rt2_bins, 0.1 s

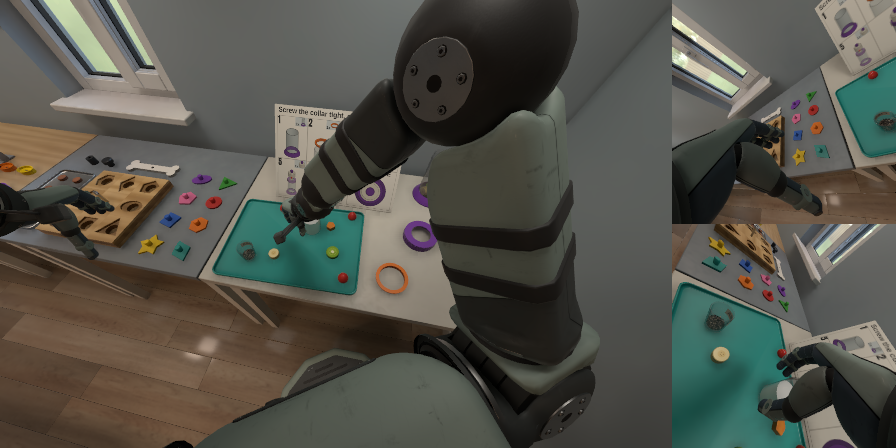R 478 -45 134, -1 0 -100, 96 27 -1, 43, tips 13 12 105, 20 67 105, 5 67 105, -8 34 55. L 463 280 299, 0 -1 -100, -100 0 0, 81, tips 13 10 103, 18 -89 104, 3 -89 105, -11 -90 102. Base. Head -20 54. Camera 122 -24 612, 55 -20 -81, -34 -94 0

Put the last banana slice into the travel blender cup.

0 130 145 117 128 128 128 120 128 128 128 128 128 128 128 128 128 128 128 128 128 128 128 128 128 128 0 128 128 128 128 128 128 128 128 128 128 128 128 128 128 128 128 128
